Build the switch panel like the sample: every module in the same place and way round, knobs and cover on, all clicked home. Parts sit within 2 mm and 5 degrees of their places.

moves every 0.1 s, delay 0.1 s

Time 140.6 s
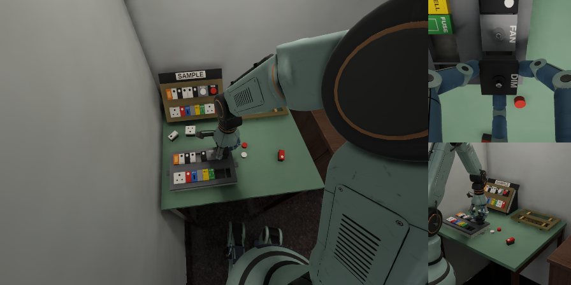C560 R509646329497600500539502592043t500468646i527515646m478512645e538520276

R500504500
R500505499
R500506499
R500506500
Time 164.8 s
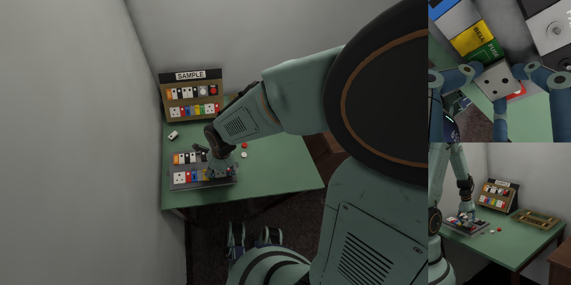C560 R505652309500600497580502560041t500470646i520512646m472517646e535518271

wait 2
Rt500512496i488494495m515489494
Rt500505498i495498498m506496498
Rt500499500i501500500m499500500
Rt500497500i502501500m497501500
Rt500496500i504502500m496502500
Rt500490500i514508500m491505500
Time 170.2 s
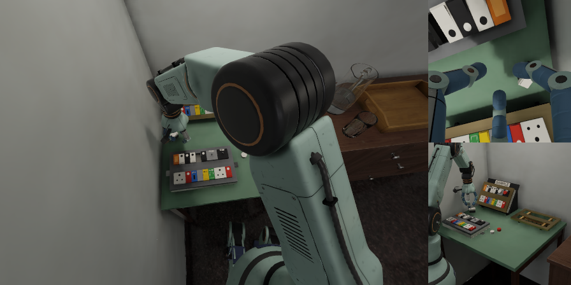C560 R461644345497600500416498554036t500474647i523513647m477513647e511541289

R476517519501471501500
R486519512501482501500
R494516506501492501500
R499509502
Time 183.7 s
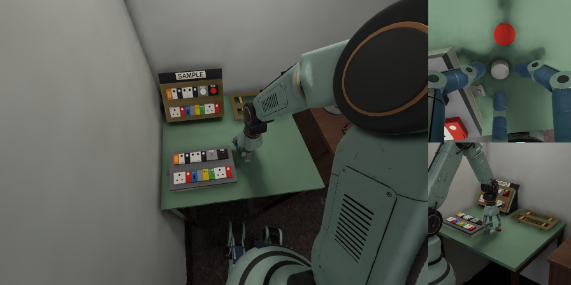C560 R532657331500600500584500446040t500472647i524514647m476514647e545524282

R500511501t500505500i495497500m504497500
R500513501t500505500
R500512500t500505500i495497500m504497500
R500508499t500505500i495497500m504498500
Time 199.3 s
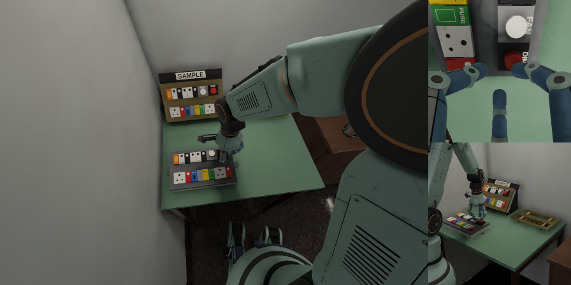C560 R512644324500600500538500592035t500474647i522513647m478513647e539517272

Rt500452501i541524501m459524501
Rt500457496i539523496m461522496
hold
hold
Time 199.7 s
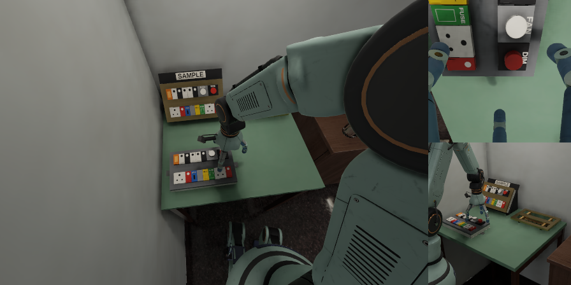C560 R512644324500600500538500592134t500424649i564537649m436537649e539517272

hold
Rt500499499
R501499501t500510500i492495500m508496500
R504498506t500513500i490494500m510494500
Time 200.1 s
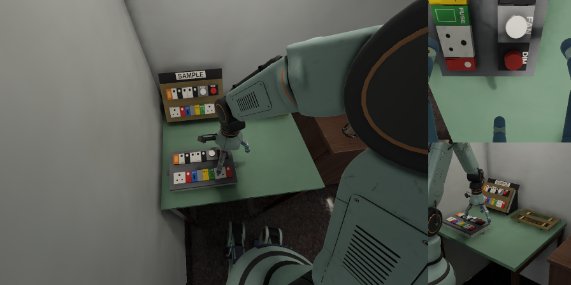C560 R512644324500600500538500592142t500421647i569540647m431540647e539517272

R509497514500500499500t500512500i491495500m510495500
R516498523500500498500t500507499i491495499m509495499
R522499531500500497500t500505499i491495499m509495499
R525499537501500497500t500504500i491495500m509494500
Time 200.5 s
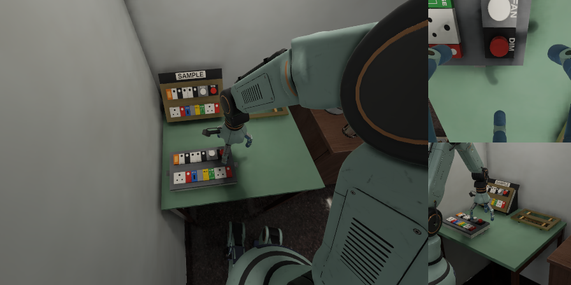C560 R517643331502600500538500592116t500433647i557533647m443533647e540518274

R526500539501500497500t500506500i490494500m510494500
R527500539501500497500t500507500i489494500m511494500
R527501539501500497500t500508500i490494500m510494500
R527501539501500497500t500508500i490494498m510494497
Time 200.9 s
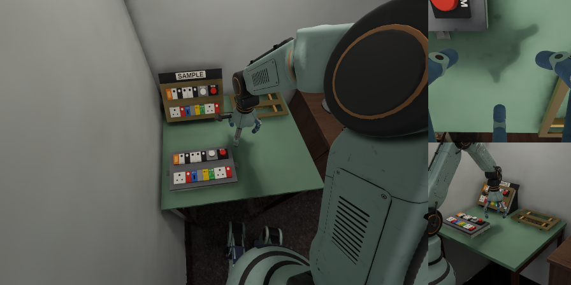C560 R530643350506600500538497592090t500442647i544525647m457525646e543525285

R527501539501500496500t500508500i490494494m510494493
R527500540501500496500t500508500i490494490m510494490
R526500539501500497500t500508500i495497494m505497494
R526501539501500497500t500512494i496498494m504498494
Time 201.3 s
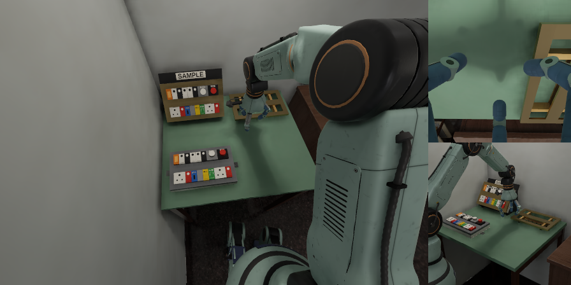C560 R542643367511599501538495592064t500452647i532518638m469518638e546534294

R527501539501500497500t500512490i497498495m503499496
R526501539501500497500t500511488m502499497
R527500539501500496500t500507498i496497498m504497498
R527501539501500496500t500497504i499500500m500499500
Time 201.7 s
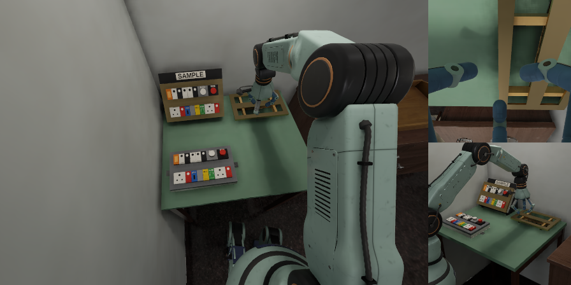C560 R552643382514599501538493592051t500466636i529516634m472517634e548543301

R526502538501500497500t500499501i500501500
R524505536501500497500t500502496i499500500m501500500
R520511531t500507496i493496497m508496497
R514518522501500498500t500501498i501500500m499501500
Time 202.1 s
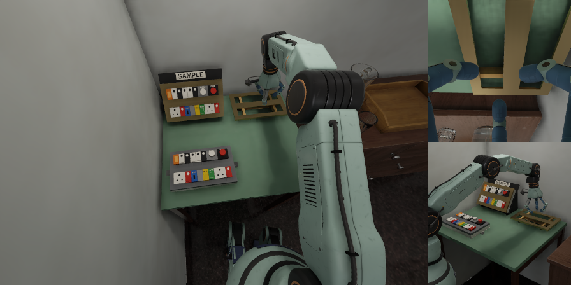C560 R564645399519598501538492592045t500468636i526515633m474515633e552566313

R509521513t500499498
R503519505
R500514501
hold
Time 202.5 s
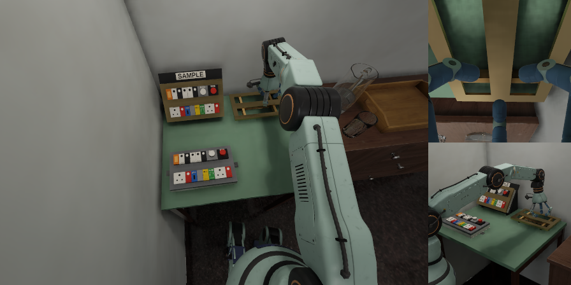C560 R567653402520598502538491592049t500467634i528516634m472516634e553575316

hold
R500500500
hold
R500502500
R499507500
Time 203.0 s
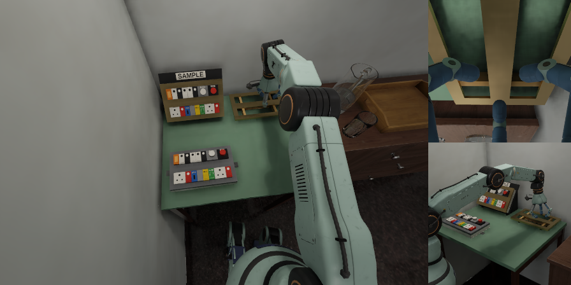C560 R567654402520598502538490592050t500467634i528516634m471516634e553575316

R499511500501499500500
R499512500
R500511500
R500510500
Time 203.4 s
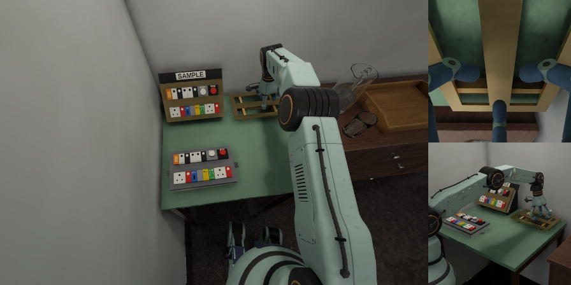C560 R566658402520598503537490592050t500467634i528516634m471516634e553576316

R500507500
R500504500
hold
hold
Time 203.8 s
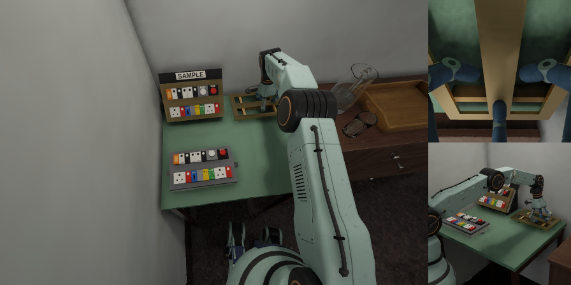C560 R566661402520598503537490592050t500467634i528516634m471516634e553577317

Rt500504499i497498499m503498499
Rt500506499i495497499m505497499
Rt500503499i497498499m503498499
Rt500505500i495497500m505497500
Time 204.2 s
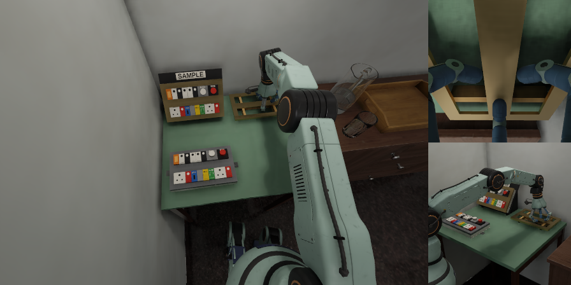C560 R566661403520598503537490592041t500471633i525514633m475514633e553577317

Rt500507500i495497500m505497500
hold
Rt500501499i498499499m501500499
Rt500502498i496496497m502499498
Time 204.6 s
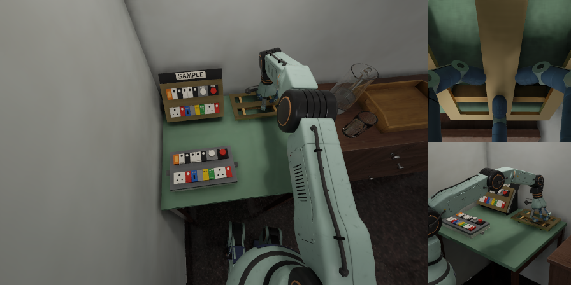C560 R566661403520598503537490592035t500474634i523515634m479512632e553577317

Rt500504497i493494495m505497497
Rt500506497i492494495m506497497
Rt500506497i492493496
Rt500506497m503498498
hold
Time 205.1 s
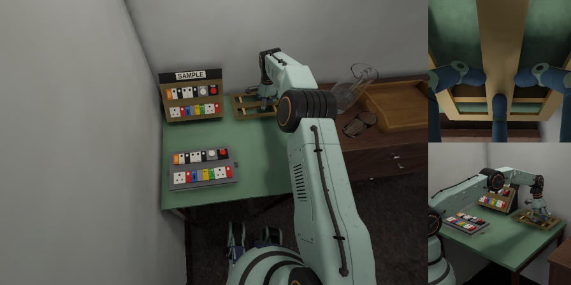C560 R566661403520598503537490592029t500475632i521514632m485509629e553577317

Rm501499500
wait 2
R500499500499501503500
R501497500499501508500
R501494500499500511500
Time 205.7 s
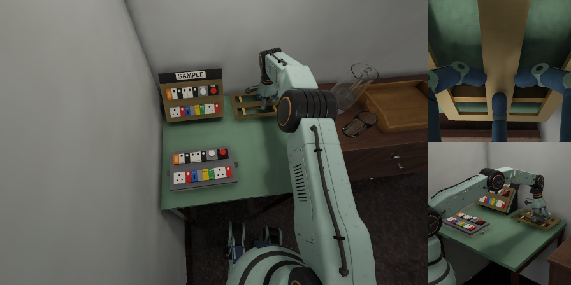C560 R566660402517599502538492592028t500476633i520514633m486508629e554578317

R501489500499500510500i495492496
R501483499499500506500t500505498i496492497m499501501
R500476496t500504498i498493497m497502501
R499468486
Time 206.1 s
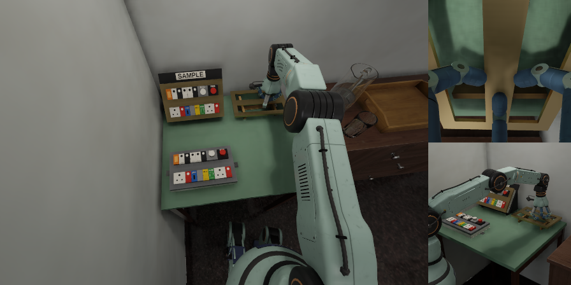C560 R566655402506600501538497592028t500475633i520514633m486508629e557575316

R498463474
R495469459
R492483448499500501500
R488493444
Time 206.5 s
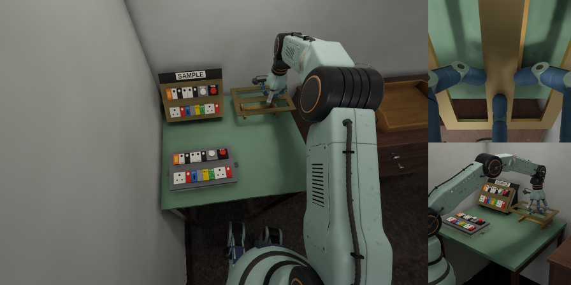C560 R565643392506600502538496592030t500475633i522514633m484510629e557554308

R485498443
R481499444499500500500
R477500445
R472500448
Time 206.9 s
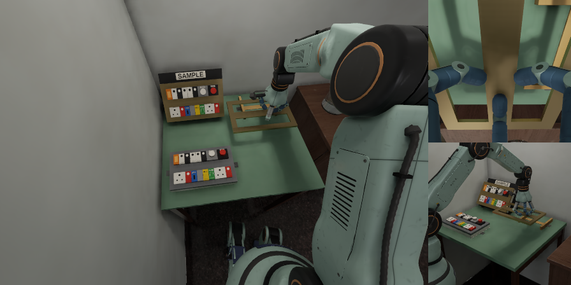C560 R557641365505600502538496592030t500475633i522514633m484510629e553529289

R468500450
R465500453
R462499456
R458499460
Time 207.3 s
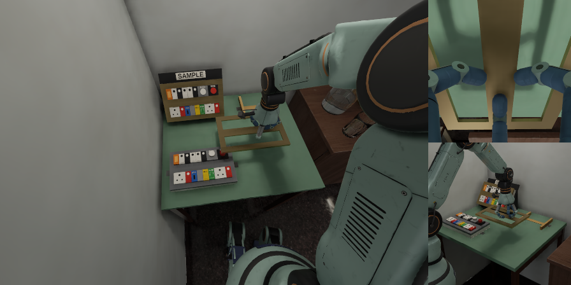C560 R545641346505600502538497592030t500475633i522514633m484510629e549522280

R455500463
R452500466t500503498m501500500
R450499469
R449500473
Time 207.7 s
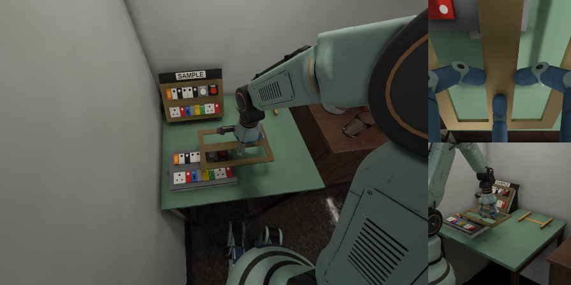C560 R523641328505600501538497592030t500475633i522513633m484510629e542516271

R448501476
R454505482
R462510487
R476512492
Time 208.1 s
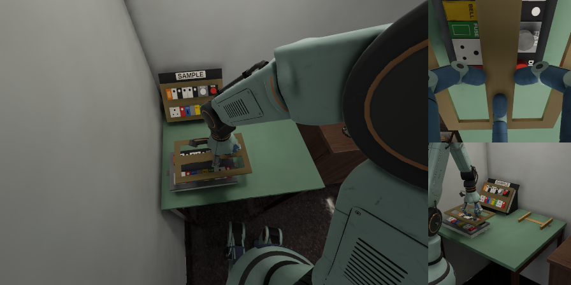C560 R503643318505600501538497592030t500475633i522513633m484509629e534517271

R489511496
R497507499
hold
hold
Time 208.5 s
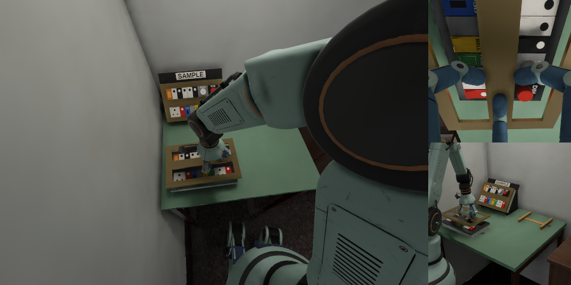C560 R498647316505600501538498592030t500475633i522513633m485509629e532519272

hold
R498505500502501497500
R496510500503501494500
R496512500
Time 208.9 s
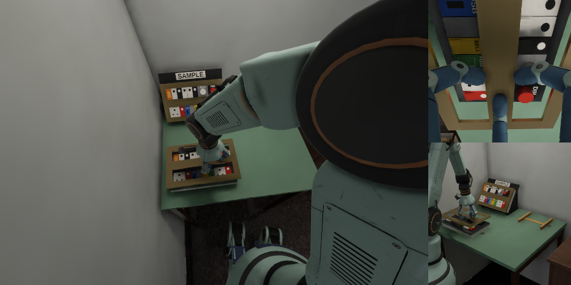C560 R498648316508600502539495592030t500475633i522513633m485509629e531519273

R499510500501500499500
R500507500
R500505500i495496497m499500500
R500503500
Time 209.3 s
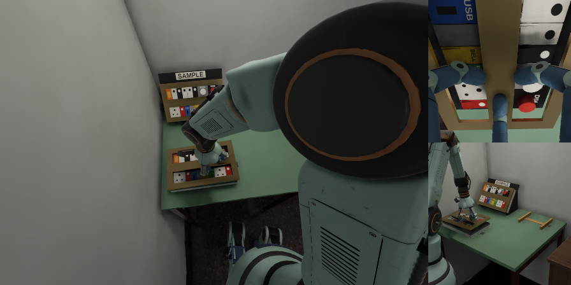C560 R497652317510599504539493592030t500475633i522513633m485509629e527522275

R500501500
hold
hold
R500501499
R500503499499499501500
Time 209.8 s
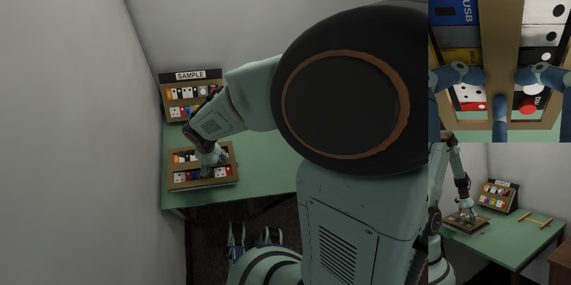C560 R497653317510599504539493592030t500475633i522513633m484509629e527522276

R500505499
R500505500
R501504500
hold
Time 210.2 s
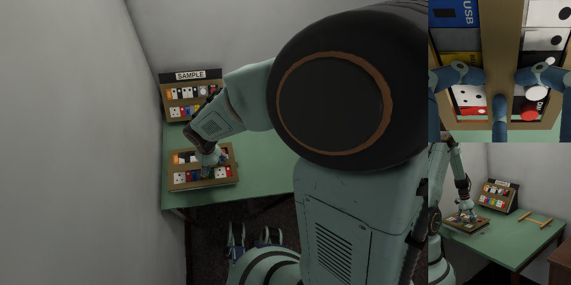C560 R497655316510600503538494592030t500475633i522514633m484509629e527523277

R501500500
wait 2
R500500500t500502499i498497498
Rt500499500i499500500
Rt500498500i502501500m498501500
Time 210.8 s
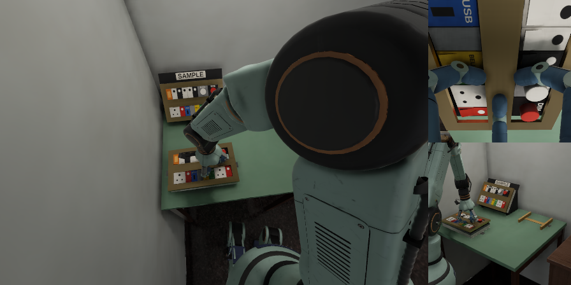C560 R497655316510600503538494592031t500474633i522514633m484509629e527523277

Rt500496500i504502500m496502500
Rt500493500i507503500m492505501
Rt500495499i505502500m492505502
Ri504501501m493504503
